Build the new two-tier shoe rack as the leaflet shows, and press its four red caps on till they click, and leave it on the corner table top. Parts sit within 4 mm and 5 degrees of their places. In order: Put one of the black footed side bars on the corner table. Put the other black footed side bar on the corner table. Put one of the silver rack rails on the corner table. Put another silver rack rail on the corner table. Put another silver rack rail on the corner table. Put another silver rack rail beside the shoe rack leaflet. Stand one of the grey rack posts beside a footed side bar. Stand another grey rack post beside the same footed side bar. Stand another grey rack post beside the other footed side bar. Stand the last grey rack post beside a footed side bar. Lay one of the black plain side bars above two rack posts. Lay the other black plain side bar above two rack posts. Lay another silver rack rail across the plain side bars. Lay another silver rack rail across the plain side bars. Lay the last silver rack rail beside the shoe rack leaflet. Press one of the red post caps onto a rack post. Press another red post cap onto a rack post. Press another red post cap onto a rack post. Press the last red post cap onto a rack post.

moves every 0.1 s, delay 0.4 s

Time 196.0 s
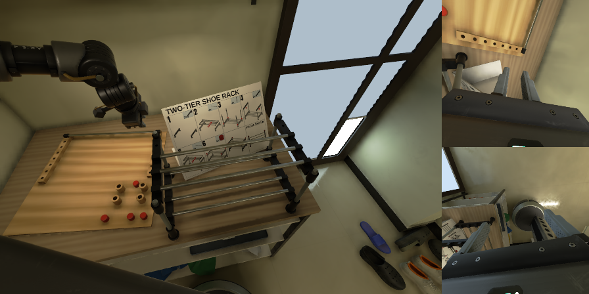C550 R622580288500600500534500406110e649507234 L425624387494589545488454588024e383536325 E513549

L458531520502502500500
L460531520502502500500
L460530520502502500500
L460530520503502500500
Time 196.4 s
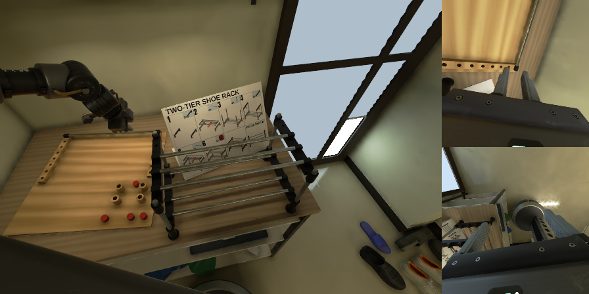C550 R622580288500600500534500406110e649507234 L406637395495588548490452587024e375547320 E513549

L460530520503502500500
L461530521502502500500
L465527520502502500500
L475522517
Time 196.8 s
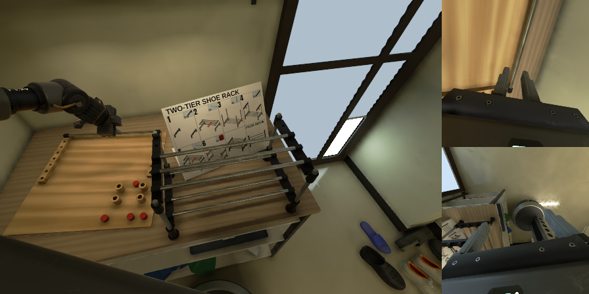C550 R622580288500600500534500406110e649506234 L388650404496587550493450586024e375555319 E513549

L486515512
L495507507
hold
hold
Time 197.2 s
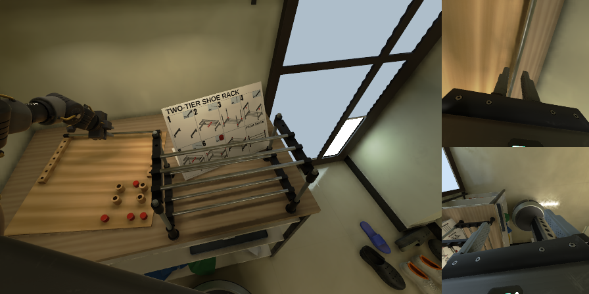C550 R622580288500600500534500406110e649506233 L374660410496586552495448585024e379564322 E513549

hold
hold
L500508505
L500515509
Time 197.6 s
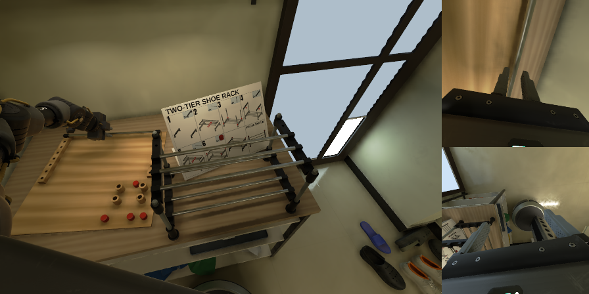C550 R622580288500600500534500406110e649506234 L371663413497585552495448585024e383570324 E513549

L500517510
L499513508
L500507504
L500502501
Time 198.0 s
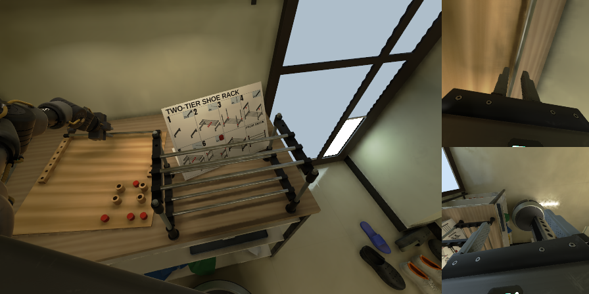C550 R622580288500600500534500406110e649506234 L371665414497585552495448585024e385571325 E513549

hold
L499500500500500500476
L500500500
hold
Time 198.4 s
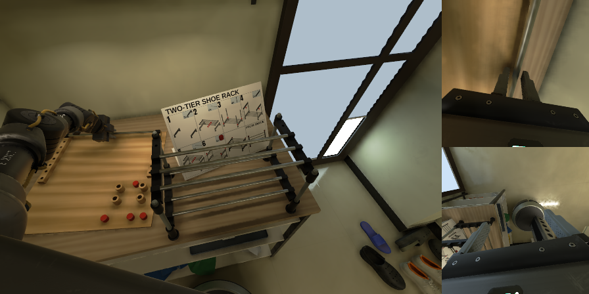C550 R622580288500600500534500406110e649506233 L371670417497585552495448585024e394580327 E513549

hold
hold
hold
L500491500
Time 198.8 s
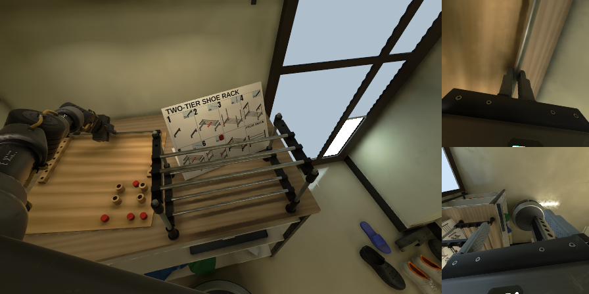C550 R622580288500600500534500406110e649506234 L371670417497585552495448585010e394580327 E513549

L502481500
L514469499500499500500
L528462496500498500500
L536457495
L539455495500499499500
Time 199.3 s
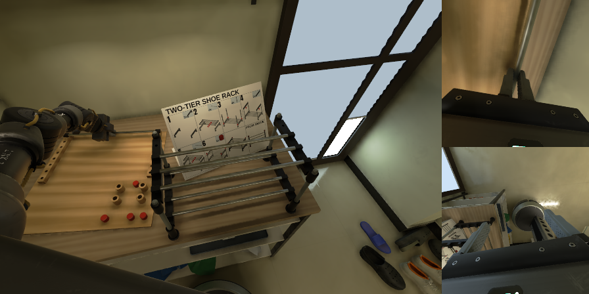C550 R622580288500600500534500406110e649506233 L372666417497585552495448585010e391576327 E513549

L540456495500499499500
L539457495499498500500e498470501
L539457495499498500500e503471502
L538457495e505474504
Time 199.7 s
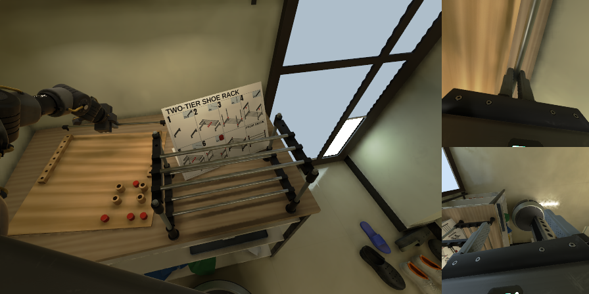C550 R622580288500600500534500406110e649506234 L383652416495585553493447585010e383563325 E513549

L539455494500498500500e507473504
L538457493
L539457492500498500500
L539459490499498500500
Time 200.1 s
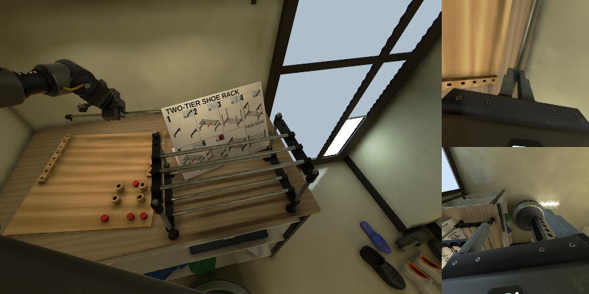C550 R622580288500600500534500406110e649506234 L401631413494585552491447585010e381548325 E513549

L542461488499498500500
L544463485e520476508
L546468481499498500500e524476509
L548474478499498500500e526477509
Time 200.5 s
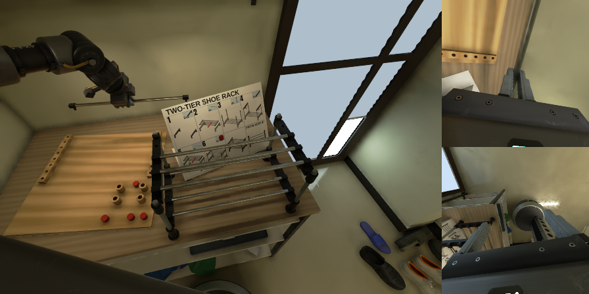C550 R622580288500600500534500406110e649507234 L417614410493585552489447584010e385538327 E513549

L550483475500498500500e530478510
L550490473500498500500e535476510
L550497472499498500500e540474509
L550502471e545472507
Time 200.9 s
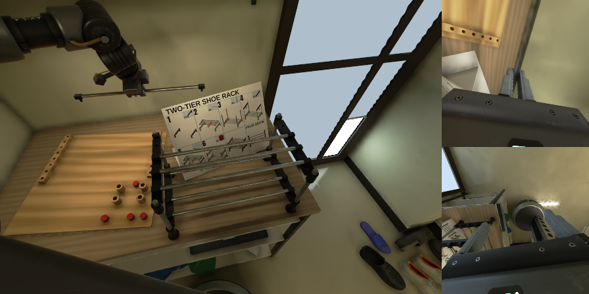C550 R622580288500600500534500406110e649506234 L435600402491585552486447584010e394528330 E513549

L550506470499498500500e548478507
L550508470e550486507
L550509471e555487505
L548511472500499500500e555489502
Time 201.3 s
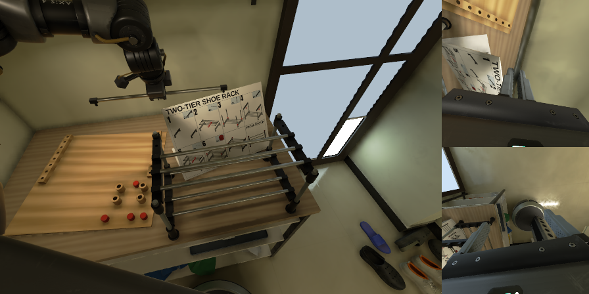C550 R622580288500600500534500406110e649507234 L456598391490585552484447584010e411518334 E513549

L549512472
L549513473
L549514474e557499495
L545514476e555498491
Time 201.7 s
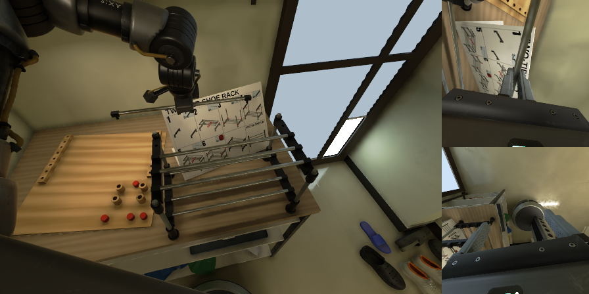C550 R622580288500600500534500406110e649507234 L477602378489585552482447583010e433512336 E513549

L535512481e541503493
L523510488e525507497
L509506495
hold
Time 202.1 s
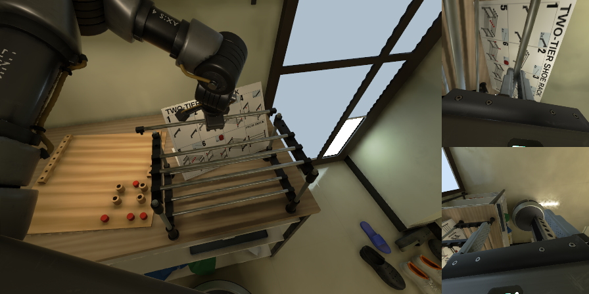C550 R622580288500600500534500406110e649506234 L497607368489585551482447583010e456512334 E513549

hold
hold
hold
hold
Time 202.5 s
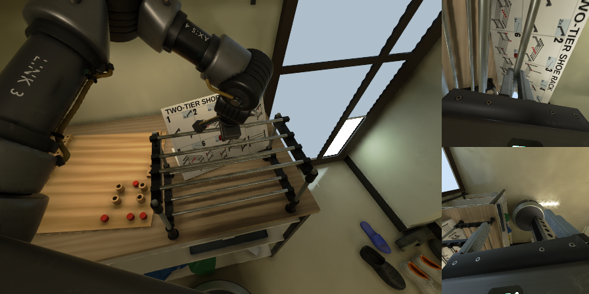C550 R622580288500600500534500406110e649506234 L503610364489585551482447583010e463514334 E513549

L500500500
L500502500
L500503500
L500504500500499500500
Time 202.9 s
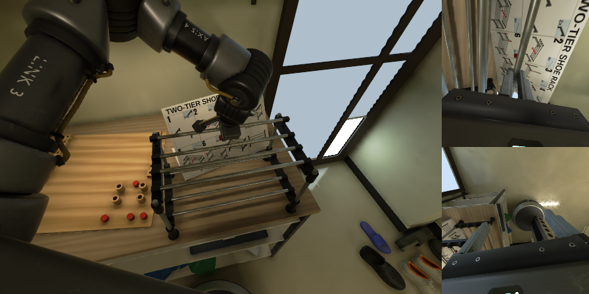C550 R622580288500600500534500406110e649506234 L503610365489585551482447583010e463514334 E513549

L500504500
L500505500
L500505500
L500505500
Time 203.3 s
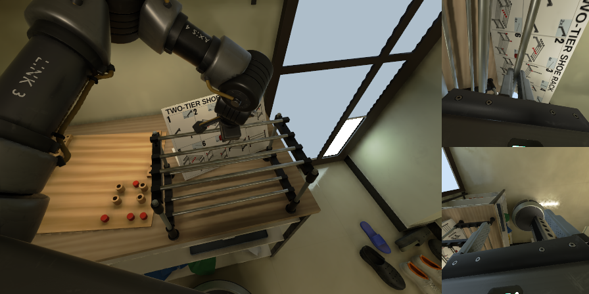C550 R622580288500600500534500406110e649506234 L503611365489585551482448583010e464515334 E513549

L499505500
L500505500
L500504499
L500504499
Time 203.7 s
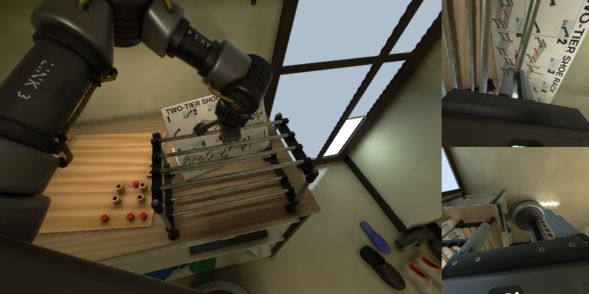C550 R622580288500600500534500406110e649506234 L503614365489585551482448583010e464517334 E513549

L500504500
L500503500
hold
hold
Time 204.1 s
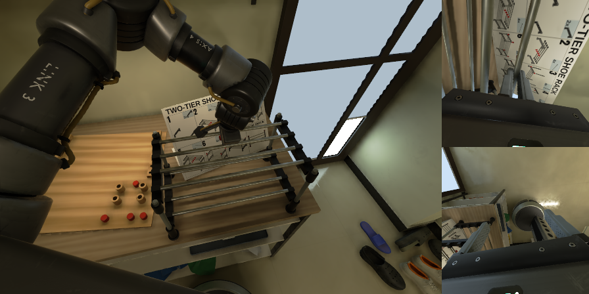C550 R622580288500600500534500406110e649506234 L503616365488585551482448583010e464519335 E513549

hold
L500501500500500500513
hold
hold
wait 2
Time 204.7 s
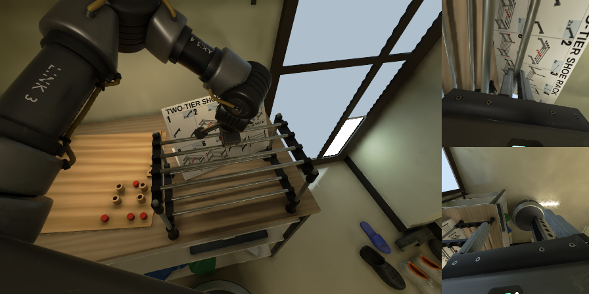C550 R622580288500600500534500406110e649506234 L503616365489585551482447583010e465519335 E513549

hold
hold
L501490494
L499480489500500500516
L485477487
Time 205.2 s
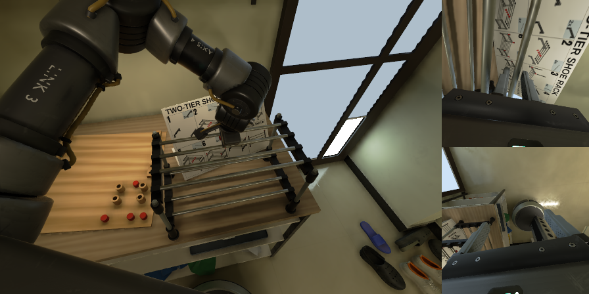C550 R622580288500600500534500406110e649506234 L503617365489585551482447583023e465519335 E513549

L467480488499501500500e470478498
L455483488497505500500e451477500
L449485487493510500500e435481500
L446488486491513500500e422487498
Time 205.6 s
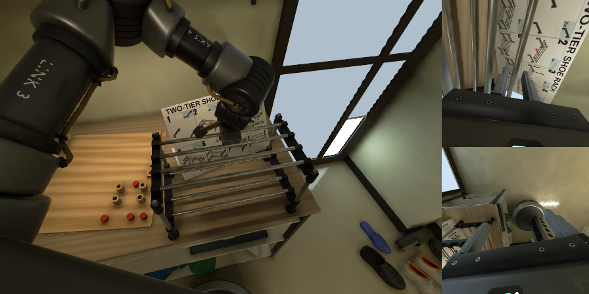C550 R622580288500600500534500406110e649506233 L502611362489585551482447583033e464516334 E513549

L446491484489515499500e416494493
L447494482489516500500
L447496481489516500500
L449504479489516500500
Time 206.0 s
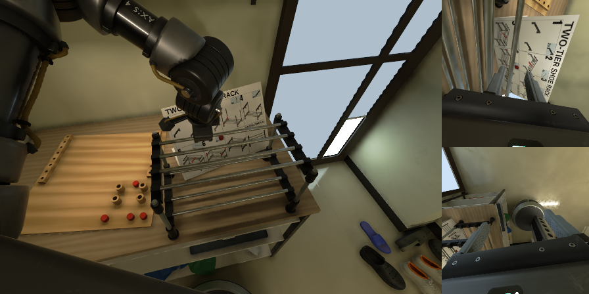C550 R622580288500600500534500406110e649507234 L481604356495589546492454588039e437506333 E513549

L450510478489516500500
L453518476489516500500
L456525475489516500500e444529475
L462533475489516500500e456537480
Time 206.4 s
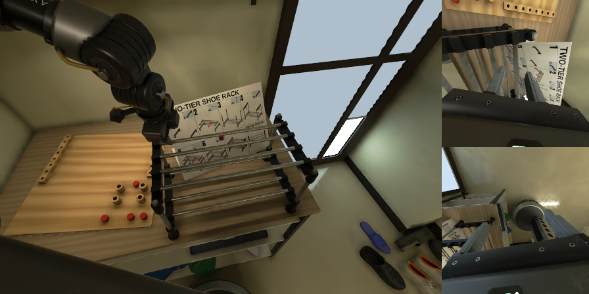C550 R622580288500600500534500406110e649507234 L459603348505595531514468594039e402509327 E513549

L467538474489516500500e463543483
L472543474489516500500e471542487
L476546476490516500500e481541491
L480548477490515500500
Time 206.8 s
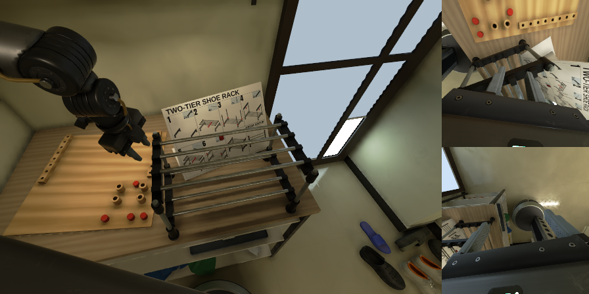C550 R622580288500600500534500406110e649507234 L443611339510598517533481593039e383518319 E513549

L482550478491513500500e490536496
L484550480495508500500e490536494
Re500500500 L485552481e492533492
L486550483
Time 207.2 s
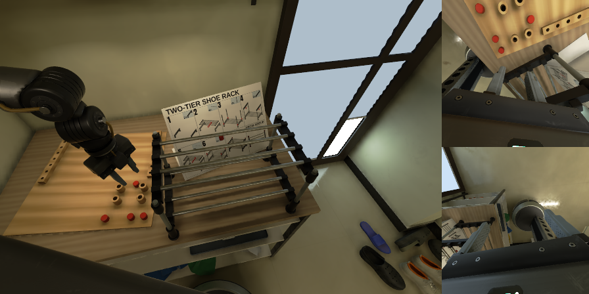C550 R622580288500600500534500406110e649506234 L431629328512599499554495584039e370536313 E513549

L488548485e494529492
L492537490e497524494
L495525494
L498512498
